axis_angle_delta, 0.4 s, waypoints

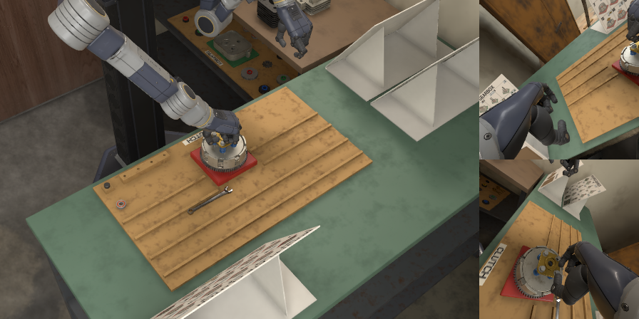R 460 -48 116, 1 3 -100, 25 97 3, 6, tips 17 32 106, 18 62 108, 6 43 74, -10 40 66, -21 39 60. L 363 258 202, 0 0 -100, -100 0 0, 24, tips 16 -20 106, 16 -74 108, 6 -44 74, -10 -40 66, -22 -39 59. Base. Camera 1306 -699 1303, -49 42 -76, 61 79 3

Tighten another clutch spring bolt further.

right position: 0.3 0.0 -0.9; rotation: 0.03 0.04 1.00 9.1; thumb: 0.0 0.0 0.0; index: 0.0 0.0 0.0; middle: 0.0 0.0 0.0; ring: 0.0 0.0 0.0; little: 0.0 0.0 0.0
left position: 0.0 0.0 0.0; gripper: 2.4; thumb: 0.0 0.0 0.0; index: 0.0 0.0 0.0; middle: 0.0 0.0 0.0; ring: 0.0 0.0 0.0; little: 0.0 0.0 0.0
base: 0.0 0.0 0.0
